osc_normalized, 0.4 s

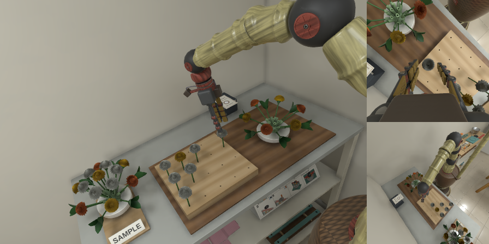R 563 262 177, -9 -17 -98, -89 46 0, 55. Base. Camera -161 455 761, 81 -5 -59, -21 -96 -20

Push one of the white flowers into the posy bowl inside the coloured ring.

[-0.001, 0.008, -0.229, -0.015, 0.005, 0.000, 0.17, 0.000, 0.000, 0.000]
